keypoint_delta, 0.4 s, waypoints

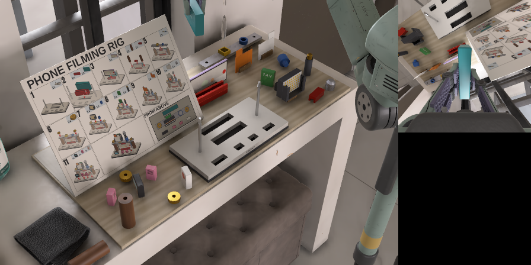R -15 733 1269, 0 100 0, -96 0 -27, 21. Base. Camera 1039, 0 68 74, 100 0 0

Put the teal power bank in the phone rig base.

R516505462482501512519501487 B500500500
